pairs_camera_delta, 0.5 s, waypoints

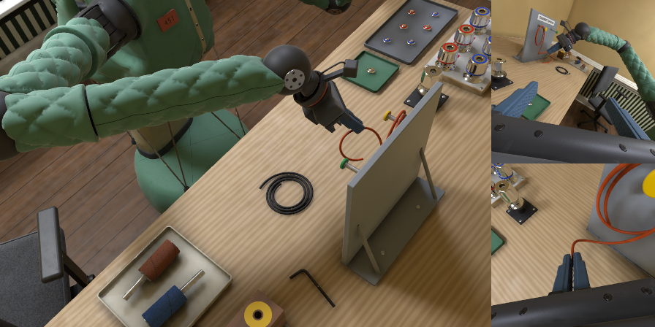R 222 -77 958, 72 42 55, 13 70 -71, 4. L 271 -481 1158, -40 83 -39, -92 -36 17, 110. Camera 878, -13 -59 -80

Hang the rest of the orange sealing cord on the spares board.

R: position x=-31 y=-49 z=-85 rotation rx=-11.6 ry=-20.1 rz=-25.5 grip=+2 | L: position x=+0 y=+0 z=+0 rotation rx=+0.0 ry=+0.0 rz=+0.0
